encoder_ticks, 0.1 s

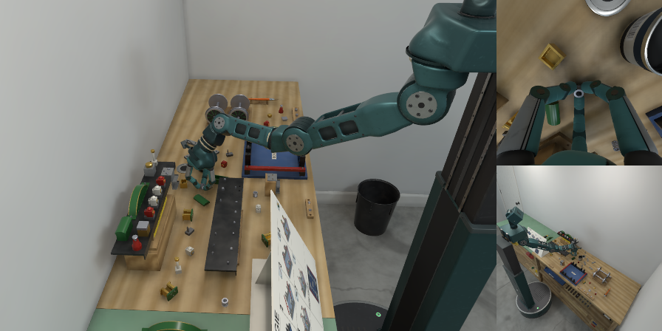R joints 30 50 39 34 -60 120, 633 -254 17, 6 -3 -100, -94 -33 -5, 12, tips 0 -14 152, 11 6 152, -14 8 152. Torso joints 706. Base. Camera 458 806 854, 1 -81 -58, -100 -2 1
2387,2613,2490,2438,1361,3417,12,0,-14,152,11,6,152,-14,8,152,706,0,0,2048

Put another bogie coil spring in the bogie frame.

2387,2607,2526,2429,1337,3435,0,0,-13,151,8,4,151,-10,6,150,706,0,0,2048
